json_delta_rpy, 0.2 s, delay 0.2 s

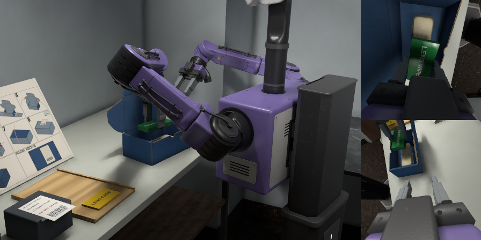R 542 -171 1007, -4 76 -64, 100 3 -2, 50. L 460 69 960, 0 0 -100, -100 5 0, 54. Base. Camera -559 1136 1475, 61 -72 -33, -76 -65 1

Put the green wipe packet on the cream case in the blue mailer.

{"left": {"grip": 0.47}}
